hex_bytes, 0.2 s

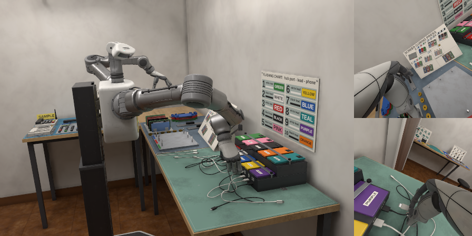R 227 549 1169, 14 99 10, 9 8 -99, 0, tips 18 40 122, 22 53 123, 7 48 68, -11 47 61. L -121 300 1986, 0 100 0, -97 0 -24, 104, tips 9 10 133, 25 -112 135, 6 -113 135, -11 -113 131. Base. Camera 633, -1 24 97, 100 5 0

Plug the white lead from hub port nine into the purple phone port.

8E37A78BF8127ED719FFF8008008008008008008008008008008008008007FA802800800800000800800800800800800800800800800800800800800800
